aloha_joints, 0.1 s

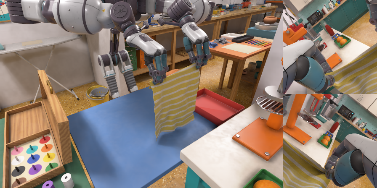R joints 123 55 -103 101 56 -51 56, 851 -270 307, 20 1 -98, 98 7 20, 0, tips 22 54 151, 30 70 154, 6 67 152. L joints 107 24 -81 93 42 -75 64, 854 -64 311, 20 0 -98, -97 14 -20, 0, tips 22 -53 151, 25 -71 154, 6 -64 152. Torso joints 486. Base. Camera 1302 -621 585, -73 46 -51, 55 83 -5
[1.867, 0.410, -1.418, 1.626, 0.731, -1.303, 1.108, 0.00, 0.022, -0.053, 0.151, 0.025, -0.071, 0.154, 0.006, -0.064, 0.152, 2.149, 0.962, -1.805, 1.757, 0.981, -0.892, 0.983, 0.00, 0.022, 0.054, 0.151, 0.030, 0.070, 0.154, 0.006, 0.067, 0.152, 0.486, 0.000, 0.000, 0.000]

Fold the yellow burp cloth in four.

[1.866, 0.411, -1.418, 1.622, 0.732, -1.301, 1.105, 0.00, 0.026, -0.081, 0.137, 0.029, -0.047, 0.144, 0.007, -0.059, 0.149, 2.148, 0.962, -1.806, 1.753, 0.981, -0.892, 0.981, 0.00, 0.026, 0.081, 0.138, 0.029, 0.049, 0.144, 0.006, 0.060, 0.149, 0.486, 0.000, 0.000, 0.000]
